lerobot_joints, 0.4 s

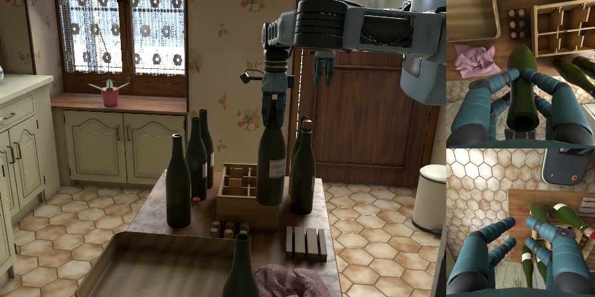R joints 104 110 -103 127 86 -93 -78, 309 -441 393, 1 0 -100, -10 99 0, 14, tips 19 -15 131, 19 15 131, -19 15 131, -19 -15 131. L joints 96 14 -102 91 -84 80 -15, 442 -9 368, -1 1 -100, -2 -100 -1, 3, tips 20 9 128, 19 -10 130, -19 -11 130, -19 14 131. Torso joints 872. Base. Camera 367 1200 724, 16 -93 -34, -98 -18 1
{"right_j1.pos": 104.4, "right_j2.pos": 110.2, "right_j3.pos": -102.7, "right_j4.pos": 127.3, "right_j5.pos": 86.2, "right_j6.pos": -93.1, "right_j7.pos": -78.4, "right_grip.pos": 13, "right_thumb_x.pos": 18.6, "right_thumb_y.pos": -15.3, "right_thumb_z.pos": 130.6, "right_index_x.pos": 18.6, "right_index_y.pos": 15.3, "right_index_z.pos": 130.9, "right_middle_x.pos": -18.6, "right_middle_y.pos": 15.3, "right_middle_z.pos": 131.1, "right_ring_x.pos": -18.6, "right_ring_y.pos": -15.0, "right_ring_z.pos": 130.8, "left_j1.pos": 95.8, "left_j2.pos": 13.9, "left_j3.pos": -101.7, "left_j4.pos": 91.3, "left_j5.pos": -84.2, "left_j6.pos": 80.2, "left_j7.pos": -14.8, "left_grip.pos": 2, "left_thumb_x.pos": 20.2, "left_thumb_y.pos": 9.3, "left_thumb_z.pos": 128.4, "left_index_x.pos": 18.6, "left_index_y.pos": -9.7, "left_index_z.pos": 129.7, "left_middle_x.pos": -18.6, "left_middle_y.pos": -10.6, "left_middle_z.pos": 129.7, "left_ring_x.pos": -18.6, "left_ring_y.pos": 13.6, "left_ring_z.pos": 130.6, "t1.pos": 871.8, "forward.pos": 0.0, "left.pos": 0.0, "turn_left.pos": 0.0}

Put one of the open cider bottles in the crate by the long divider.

{"right_j1.pos": 104.4, "right_j2.pos": 110.5, "right_j3.pos": -102.6, "right_j4.pos": 127.7, "right_j5.pos": 86.2, "right_j6.pos": -93.1, "right_j7.pos": -78.2, "right_grip.pos": 13, "right_thumb_x.pos": 18.6, "right_thumb_y.pos": -15.3, "right_thumb_z.pos": 130.5, "right_index_x.pos": 18.6, "right_index_y.pos": 15.4, "right_index_z.pos": 130.9, "right_middle_x.pos": -18.6, "right_middle_y.pos": 14.8, "right_middle_z.pos": 131.0, "right_ring_x.pos": -18.6, "right_ring_y.pos": -14.3, "right_ring_z.pos": 130.7, "left_j1.pos": 94.1, "left_j2.pos": -6.2, "left_j3.pos": -99.1, "left_j4.pos": 66.4, "left_j5.pos": -82.5, "left_j6.pos": 82.6, "left_j7.pos": -19.8, "left_grip.pos": 0, "left_thumb_x.pos": 18.2, "left_thumb_y.pos": -6.4, "left_thumb_z.pos": 119.6, "left_index_x.pos": 18.6, "left_index_y.pos": 18.3, "left_index_z.pos": 111.7, "left_middle_x.pos": -18.6, "left_middle_y.pos": 18.1, "left_middle_z.pos": 111.7, "left_ring_x.pos": -18.6, "left_ring_y.pos": -18.1, "left_ring_z.pos": 111.6, "t1.pos": 872.2, "forward.pos": 0.0, "left.pos": 0.0, "turn_left.pos": 0.0}
